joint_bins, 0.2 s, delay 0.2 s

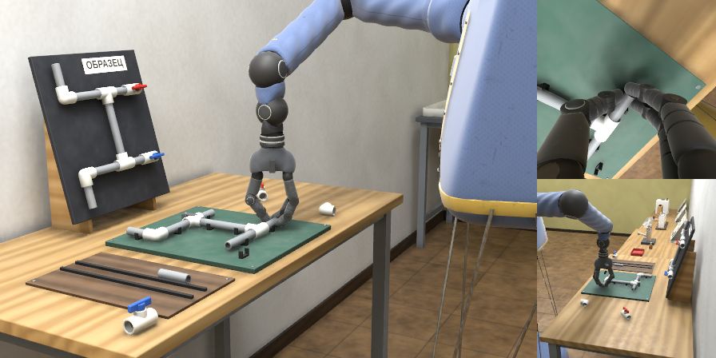R joints 103 47 -123 126 -67 -7 -29, 582 -255 34, 1 -1 -100, -97 -25 0, 5, tips 0 -16 176, 15 6 174, -15 17 178. Torso joints 759. Base. Camera 129 1412 514, 26 -94 -22, -96 -26 -1

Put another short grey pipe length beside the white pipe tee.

128 128 128 128 128 128 128 0 128 128 128 128 128 128 128 128 128 128 128 128 128
